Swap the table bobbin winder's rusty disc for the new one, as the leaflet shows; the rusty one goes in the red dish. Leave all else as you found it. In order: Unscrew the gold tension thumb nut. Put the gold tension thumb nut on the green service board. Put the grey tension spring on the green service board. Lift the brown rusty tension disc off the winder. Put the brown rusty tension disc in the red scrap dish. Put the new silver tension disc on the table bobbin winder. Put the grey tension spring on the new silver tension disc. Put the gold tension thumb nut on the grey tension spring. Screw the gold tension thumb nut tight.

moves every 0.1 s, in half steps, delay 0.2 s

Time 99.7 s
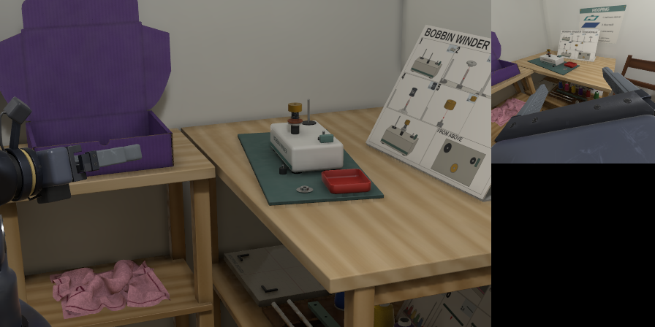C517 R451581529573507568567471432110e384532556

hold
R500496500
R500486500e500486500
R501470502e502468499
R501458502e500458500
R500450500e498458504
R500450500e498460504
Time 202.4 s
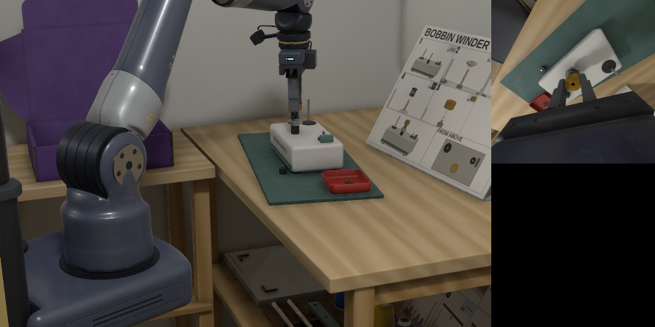C517 R524601667501600499532500595027e474518603

R498498497502610503500
R498498497502612503500
R498498497501614502500
R498498497501614502500
R498498497501604502500
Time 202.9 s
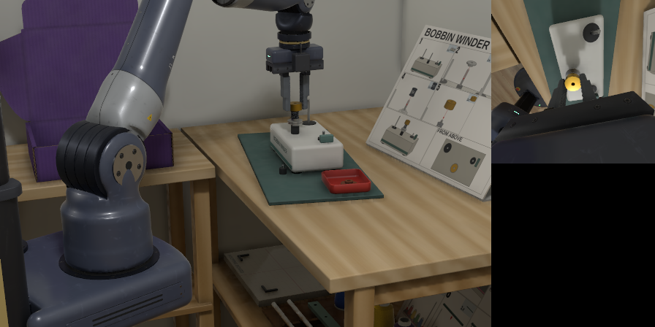C517 R524601667500600500598500521027e474518603

R498498497501566502500
hold
hold
hold
R498498497501500502511
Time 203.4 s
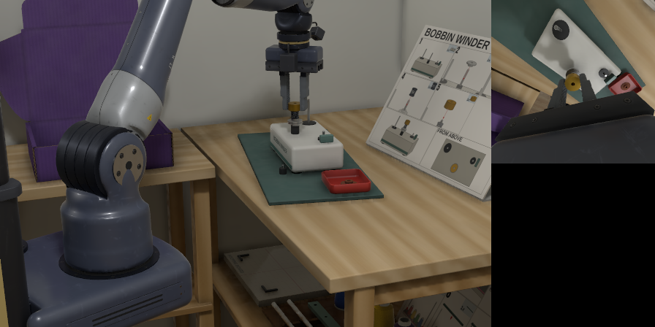C517 R524601667500600500592499462027e474518603

R498498497501496502500
R500498497500486500500
R502498499500472500500
R499498498500440500500
R499500498499408498500
R499500498500394497500
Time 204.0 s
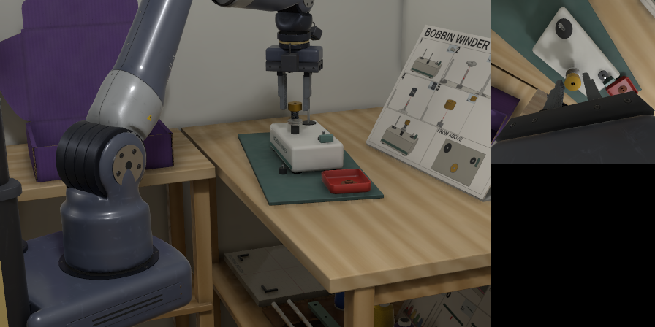C517 R524601667500600500595500469038e474518603

R500498497500390497500
R500496497499392498500
R499498498499392498500
R499500498499390498500
R500498497499390498500
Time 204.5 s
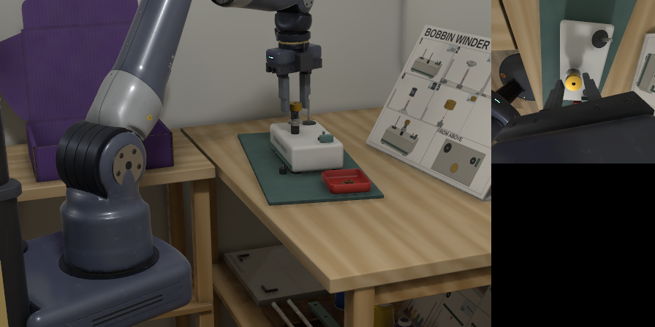C517 R524601667501600500578500562038e474518603

R500498497499390498500
R500498497500392500500
R499498498500392500500
R499498498499392498500
R499498498499392498500
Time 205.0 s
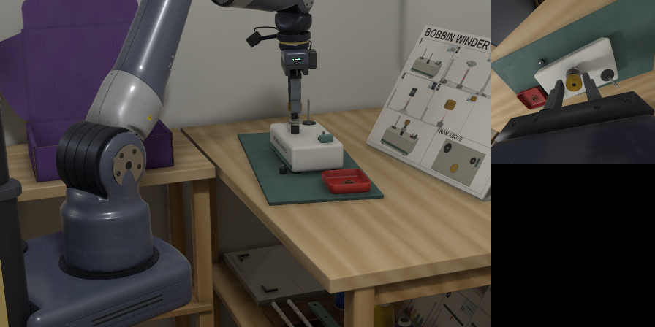C517 R524601667500600500486500599038e474518603

R500498497499390498500
R500500497499390498500
R500500497499390498500
R499498498500392497500
R499498498500392497500
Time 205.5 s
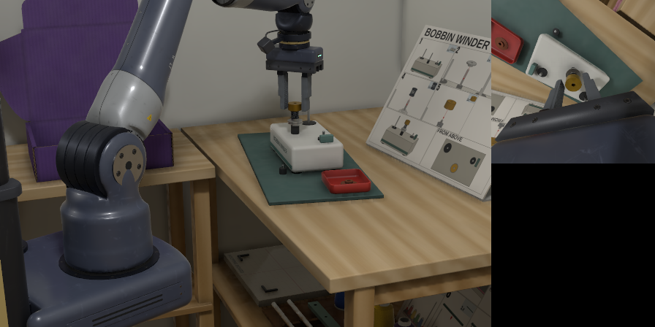C517 R524601667500600500413500549038e474518603

R499498498499392498500
R500498497499392498500
R500498497499390498500
R500498497499390498500
R499498498499390498500
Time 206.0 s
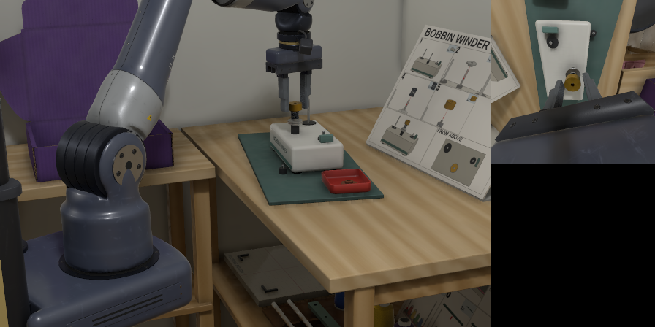C517 R524601667500600500419500442038e474518603

R499498498499390498500
R499498498499392498500
R500500497500396500485
R500500497500434500500
R500498497502476499500
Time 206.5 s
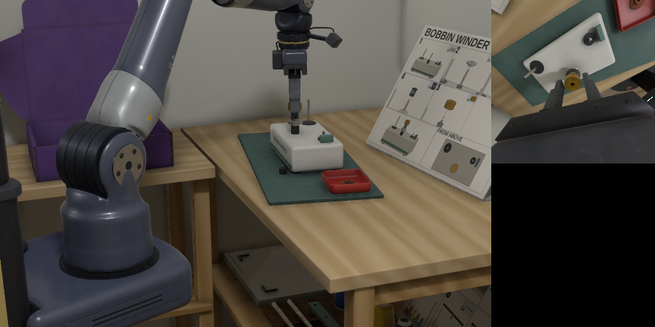C517 R524601667500600499508499400038e474518603

R499498498502506499500
R499498498500526500500
R499498498501562502500
R499498498501594502500
R499498496501608502500
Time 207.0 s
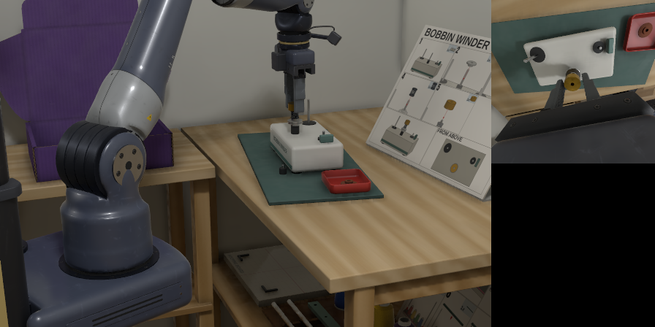C517 R524601667500600500529500404031e474518603

R499498496501610502500
R499498496501610502500
R499498496501610502500
R499498496501608502500
R499498496501610502500
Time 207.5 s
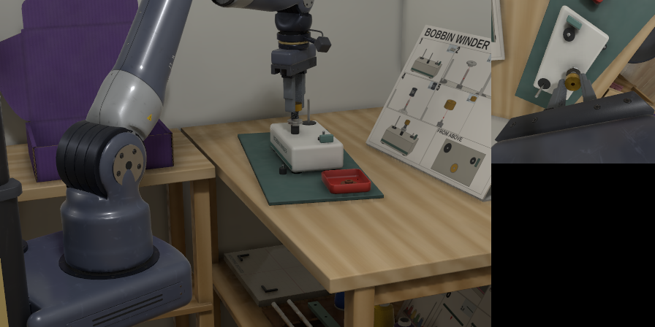C517 R524601667500600500445500416028e474518603

R499498496501610502500
R499498496501610502500
R499498496501610502500
R499498496501612502500
R499498496502610503500
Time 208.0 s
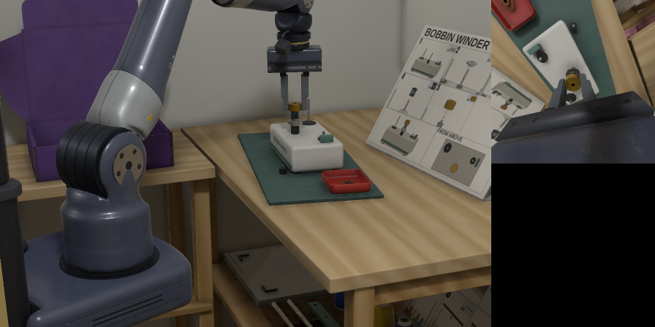C517 R524601667501600500401501514028e474518603

R499498496502610503500
R499498496502612503500
R499498496502610503500
R499498496502610503500
R499498496502608503500
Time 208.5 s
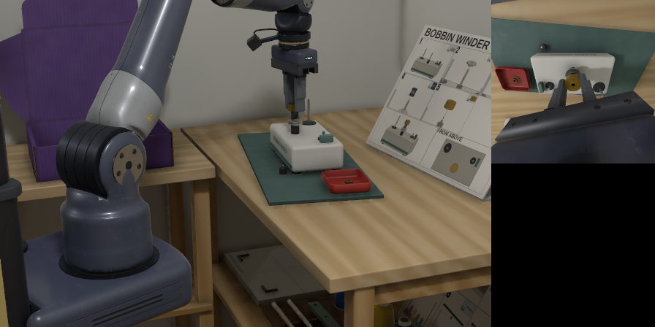C517 R524601667501600500462501593027e474518603

R499498496501608502500
R499498496501610502500
R499498496501612502500
R499498496501612502500
R499498496501610502500
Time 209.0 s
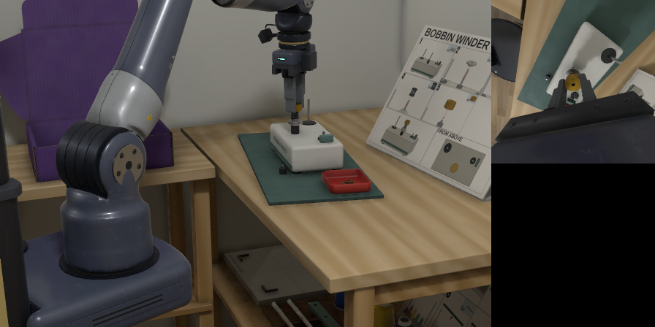C517 R524601667500600499560500580027e474518603

R499498496501610502500
R499498496501610502500
R499498496501600502500
R499498496501564502500
hold
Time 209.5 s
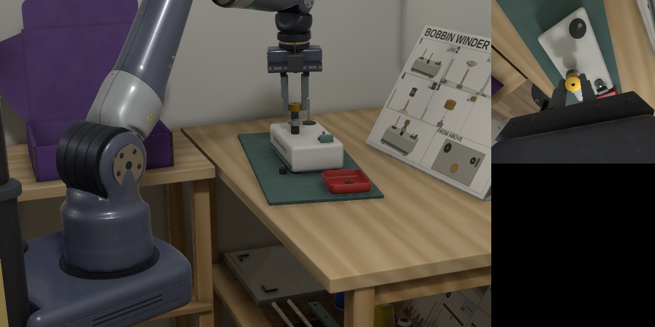C517 R524601667500600499600500499027e474518603

hold
hold
R499498496500498500511
R499498496500494500500
R498498497501484502500
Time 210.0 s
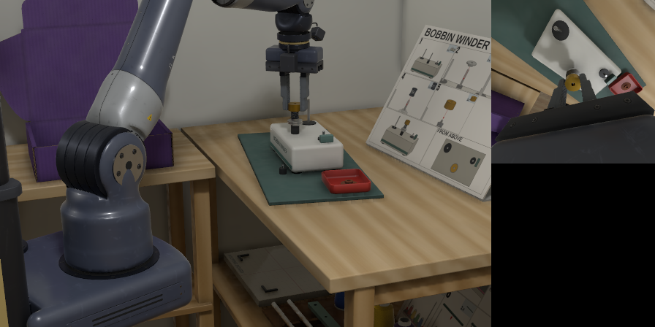C517 R524601667500600500592499461027e474518603

R499498498500470500500
R500498497500438500500
R499500498500406500500
R500500497500392497500
R499498498500390497500
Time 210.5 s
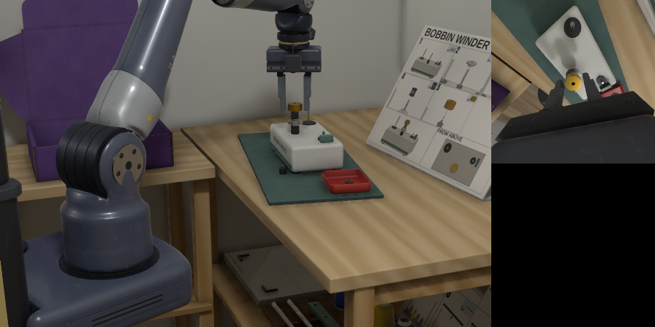C517 R524601667500600500599500487038e474518603

R499496498499390498500
R499498498499392498500
R500500497499390498500
R500498497499390498500
R500498497499390498500
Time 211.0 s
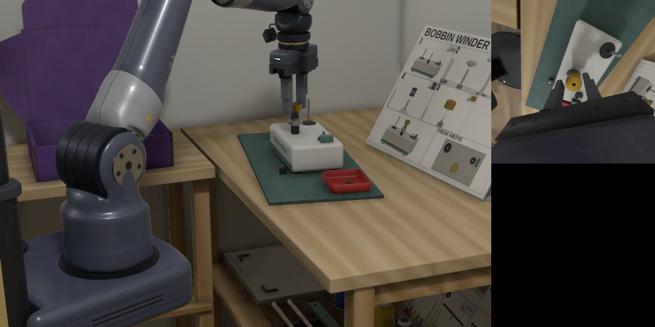C517 R524601667500600500554500584038e474518603

R499498498499388498500
R499498498500390500500
R500498497500392500500
R500498497499390498500
R499498498499392498500
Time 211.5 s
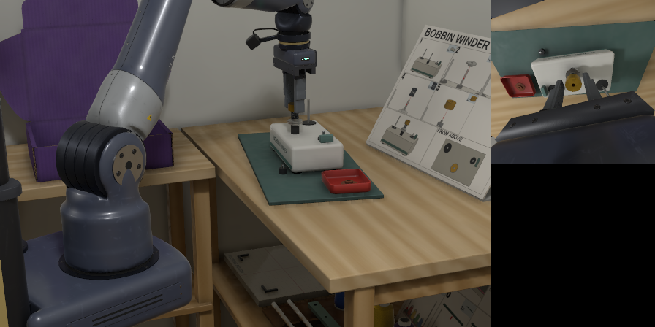C517 R524601667500600500455500589038e474518603

R499498498499390498500
R500500497500390497500
R500500497500390497500
R499498498499390498500
R499498498499390498500
